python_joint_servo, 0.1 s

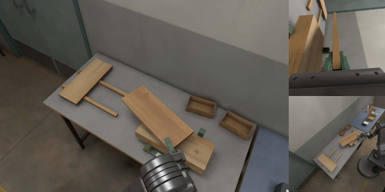R joints 35 46 115 -85 -85 108, 538 -74 218, 66 75 -6, 3 5 100, 16. Torso joints 471. Base. Camera 124 -196 1148, 51 31 -80, 52 -86 0
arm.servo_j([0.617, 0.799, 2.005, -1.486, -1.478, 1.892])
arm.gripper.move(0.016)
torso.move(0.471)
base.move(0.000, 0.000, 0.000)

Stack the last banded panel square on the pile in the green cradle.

arm.servo_j([0.766, 0.907, 1.819, -1.716, -1.617, 1.961])
arm.gripper.move(0.008)
